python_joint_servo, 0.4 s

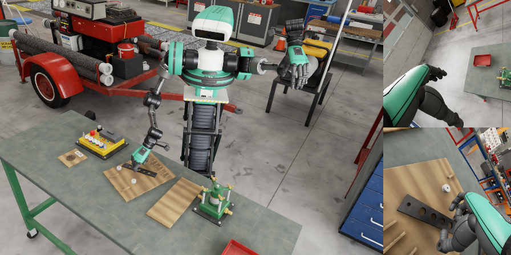R joints 5 25 -12 92 -8 -75 42, 451 -359 28, -16 -18 -97, 86 -52 -4, 28, tips 16 17 107, 16 77 108, 6 43 74, -10 40 66, -21 39 60. L joints 106 39 -51 71 61 -108 27, 537 288 643, 0 0 -100, -99 -12 0, 96, tips 15 12 123, 21 -106 124, 4 -106 125, -13 -107 122, -28 -104 102. Torso joints 442. Base. Camera 1637 -149 1103, -83 4 -55, 0 100 7
right.servo_j([0.079, 0.428, -0.205, 1.611, -0.143, -1.302, 0.733])
right.gripper.move(0.028)
right.move_thumb(0.016, 0.017, 0.107)
right.move_index(0.016, 0.077, 0.108)
right.move_middle(0.006, 0.043, 0.074)
right.move_ring(-0.010, 0.040, 0.066)
right.move_little(-0.021, 0.039, 0.060)
left.servo_j([1.844, 0.679, -0.897, 1.233, 1.071, -1.892, 0.469])
left.gripper.move(0.096)
left.move_thumb(0.015, 0.012, 0.123)
left.move_index(0.021, -0.106, 0.124)
left.move_middle(0.004, -0.106, 0.125)
left.move_ring(-0.013, -0.107, 0.122)
left.move_little(-0.028, -0.104, 0.102)
torso.move(0.442)
base.move(0.000, 0.000, 0.000)

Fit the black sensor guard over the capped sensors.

right.servo_j([-0.052, 0.512, -0.101, 1.676, 0.126, -1.028, 0.613])
right.move_ring(-0.010, 0.041, 0.066)
right.move_little(-0.021, 0.039, 0.059)
